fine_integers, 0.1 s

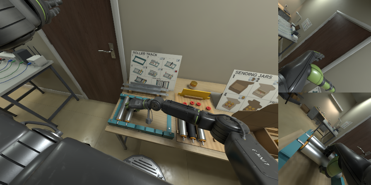R 402 196 50, 13 33 -93, -12 94 32, 34, tips 16 25 124, 24 73 125, 7 73 125, -10 43 56, -22 42 51. L 382 343 621, 99 -15 3, -14 -99 -2, 96, tips 15 12 123, 21 -106 124, 4 -106 125, -13 -107 122, -28 -104 102. Base. Head 20 48. Camera 96 30 625, 62 22 -75, 34 -94 0
40185,19605,5017,-1510,29489,4950,3363,1558,2480,12400,2429,7337,12524,662,7348,12534,-979,4311,5607,-2184,4172,5106,38200,34298,62119,21218,-1758,21849,9600,1503,1205,12306,2111,-10576,12420,398,-10631,12527,-1254,-10685,12157,-2815,-10443,10218,0,0,0,3476,8461

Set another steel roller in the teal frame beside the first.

40188,19641,4922,-1508,29488,4948,1867,1658,3980,12000,2329,6537,12324,562,6648,12334,-996,4294,5595,-2149,4173,5097,38191,34277,62126,21211,-1753,21853,9600,1501,1195,12310,2112,-10562,12425,398,-10616,12531,-1257,-10692,12153,-2816,-10435,10223,-1,15,2,3476,8461
